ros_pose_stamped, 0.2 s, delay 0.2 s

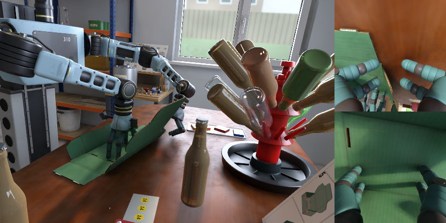R 459 -27 765, 0 0 -100, -14 99 0, 107, tips 19 -61 131, 19 62 131, -19 61 131, -19 -62 131. L 527 186 762, -16 -44 -88, 99 -4 -16, 33, tips 19 25 110, 19 -25 110, -19 -25 110, -19 25 110. Base. Camera 907 -622 1136, -41 87 -29, 89 44 7
right_pose: {position: {x: 0.4591, y: -0.0267, z: 0.7650}, orientation: {x: -0.070, y: 0.998, z: 0.000, w: 0.000}}
right_gripper: {position: 0.1069}
right_thumb: {thumb_x: 0.0186, thumb_y: -0.0615, thumb_z: 0.1313}
right_index: {index_x: 0.0186, index_y: 0.0616, index_z: 0.1313}
right_middle: {middle_x: -0.0186, middle_y: 0.0615, middle_z: 0.1311}
right_ring: {ring_x: -0.0186, ring_y: -0.0618, ring_z: 0.1311}
left_pose: {position: {x: 0.5266, y: 0.1861, z: 0.7621}, orientation: {x: 0.687, y: 0.684, z: -0.221, w: 0.102}}
left_gripper: {position: 0.0333}
left_thumb: {thumb_x: 0.0186, thumb_y: 0.0249, thumb_z: 0.1098}
left_index: {index_x: 0.0186, index_y: -0.0246, index_z: 0.1096}
left_middle: {middle_x: -0.0186, middle_y: -0.0246, middle_z: 0.1097}
left_ring: {ring_x: -0.0186, ring_y: 0.0248, ring_z: 0.1096}
base: {forward: 0.0000, left: 0.0000, turn_left: 0.000}

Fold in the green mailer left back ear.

right_pose: {position: {x: 0.4582, y: -0.0281, z: 0.7550}, orientation: {x: -0.071, y: 0.997, z: 0.000, w: 0.000}}
right_gripper: {position: 0.0924}
right_thumb: {thumb_x: 0.0186, thumb_y: -0.0598, thumb_z: 0.1317}
right_index: {index_x: 0.0186, index_y: 0.0582, index_z: 0.1330}
right_middle: {middle_x: -0.0186, middle_y: 0.0583, middle_z: 0.1328}
right_ring: {ring_x: -0.0186, ring_y: -0.0591, ring_z: 0.1320}
left_pose: {position: {x: 0.5263, y: 0.1716, z: 0.7623}, orientation: {x: 0.687, y: 0.684, z: -0.222, w: 0.102}}
left_gripper: {position: 0.0336}
left_thumb: {thumb_x: 0.0186, thumb_y: 0.0249, thumb_z: 0.1102}
left_index: {index_x: 0.0186, index_y: -0.0248, index_z: 0.1097}
left_middle: {middle_x: -0.0186, middle_y: -0.0241, middle_z: 0.1094}
left_ring: {ring_x: -0.0186, ring_y: 0.0248, ring_z: 0.1097}
base: {forward: 0.0000, left: -0.0001, turn_left: 0.000}
